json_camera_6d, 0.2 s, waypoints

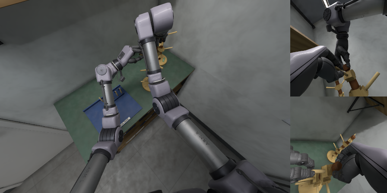R 56 -281 558, 0 43 90, 12 -90 43, 24, tips 15 26 124, 22 65 125, 5 65 125, -12 43 56, -28 41 50. L -15 -237 548, 79 -26 56, -25 69 67, 2, tips 15 -36 124, 21 -53 125, 5 -53 125, -12 -43 55, -28 -40 51. Base. Camera 753, 0 -44 -90
{"right": {"position": [0.056, -0.281, 0.558], "rotation": [-0.993, -0.106, 0.050, 0.117, -0.896, 0.428], "gripper": 0.024, "thumb": [0.015, 0.026, 0.124], "index": [0.022, 0.065, 0.125], "middle": [0.005, 0.065, 0.125], "ring": [-0.012, 0.043, 0.056], "little": [-0.028, 0.041, 0.050]}, "left": {"position": [-0.015, -0.237, 0.548], "rotation": [0.564, 0.672, -0.480, -0.254, 0.695, 0.673], "gripper": 0.002, "thumb": [0.015, -0.036, 0.124], "index": [0.021, -0.053, 0.125], "middle": [0.005, -0.053, 0.125], "ring": [-0.012, -0.043, 0.055], "little": [-0.028, -0.040, 0.051]}, "base": [0.000, 0.000, 0.000]}

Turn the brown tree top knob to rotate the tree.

{"right": {"position": [0.056, -0.278, 0.562], "rotation": [-0.993, -0.102, 0.052, 0.114, -0.891, 0.439], "gripper": 0.010, "thumb": [0.018, 0.056, 0.113], "index": [0.021, 0.048, 0.120], "middle": [0.005, 0.052, 0.121], "ring": [-0.012, 0.043, 0.056], "little": [-0.028, 0.041, 0.050]}, "left": {"position": [-0.024, -0.233, 0.541], "rotation": [0.563, 0.671, -0.482, -0.254, 0.695, 0.672], "gripper": 0.003, "thumb": [0.015, -0.036, 0.123], "index": [0.021, -0.054, 0.125], "middle": [0.005, -0.054, 0.125], "ring": [-0.012, -0.042, 0.056], "little": [-0.028, -0.041, 0.051]}, "base": [0.000, 0.000, 0.000]}
